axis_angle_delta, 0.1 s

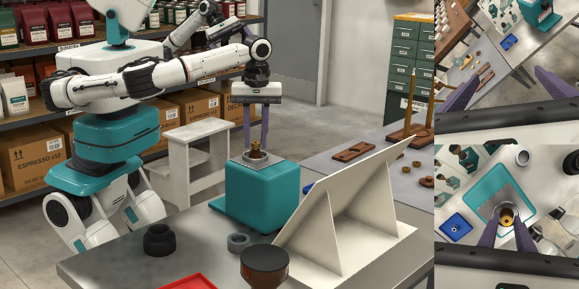R 558 -40 226, 0 0 -100, -91 -42 0, 33. L 274 434 344, 72 -31 -62, -62 -67 -39, 128. Base. Camera 1128 -1237 729, -47 81 -36, 87 50 -1

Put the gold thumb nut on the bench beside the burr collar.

right position: 0.0 0.0 0.0; rotation: 0.00 0.00 -1.00 27.0
base: 0.0 0.0 0.0
